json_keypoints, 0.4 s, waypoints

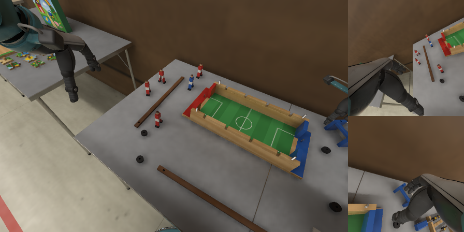R 551 -543 123, -1 0 -100, 41 -91 0, 70, tips 15 5 125, 21 89 126, 4 89 125. L 448 245 319, -2 0 -100, -100 0 2, 96, tips 15 12 123, 21 -106 124, 4 -106 125. Base. Camera 160 6 557, 63 5 -77, 8 -100 0
{"right": {"points": [552.0, -543.3, 242.9, 532.7, -502.2, 123.1, 569.9, -583.8, 122.7], "thumb": [15.4, 4.5, 124.7], "index": [21.1, 89.3, 125.8], "middle": [4.2, 89.1, 125.1]}, "left": {"points": [450.6, 244.6, 438.7, 389.6, 244.6, 320.2, 505.6, 244.5, 317.3], "thumb": [15.2, 12.0, 123.1], "index": [21.2, -105.7, 124.2], "middle": [4.1, -106.2, 125.3]}, "base": [0.0, 0.0, 0.000]}

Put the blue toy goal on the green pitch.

{"right": {"points": [561.8, -637.5, 212.4, 556.5, -593.0, 92.3, 567.0, -682.4, 92.4], "thumb": [15.5, 4.3, 124.6], "index": [21.0, 89.5, 125.8], "middle": [4.2, 89.2, 125.1]}, "left": {"points": [450.6, 244.5, 438.7, 389.6, 244.5, 320.2, 505.6, 244.5, 317.2]}, "base": [-0.1, 0.2, 0.000]}
